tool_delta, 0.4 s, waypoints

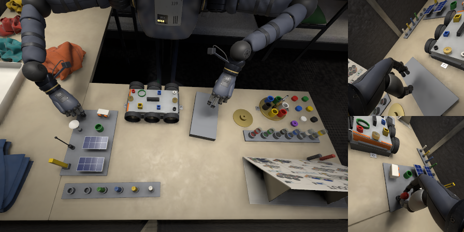R -389 688 367, 0 100 0, 77 0 -64, 8, tips 15 30 124, 15 61 125, 6 44 68, -10 40 60, -21 40 54. L 215 610 405, -1 100 0, 42 0 91, 32, tips 15 -23 124, 24 -70 125, 6 -70 125, -10 -40 66, -21 -39 60. Base. Camera 744, 6 89 46, 100 -6 0

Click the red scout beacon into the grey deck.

R501500497500500500492t501512497i501489497m500500496r500502497l500501498 L500500500500500500499t500500500i500500500m500500500r500500500l500500500
